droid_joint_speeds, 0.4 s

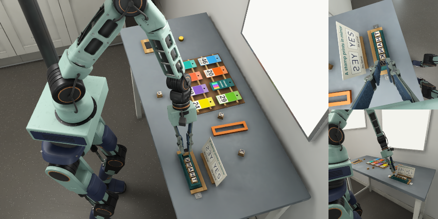R joints -31 37 -17 127 -47 21 128, 436 -12 86, 17 -40 -90, -91 -41 1, 17. Torso joints 433. Base. Camera 448 -629 1199, -9 57 -82, 99 14 0

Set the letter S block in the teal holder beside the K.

[-0.02, 0.03, -0.02, 0.00, -0.01, -0.02, 0.02, 0.92, 0.000, 0.000, 0.000, 0.000]
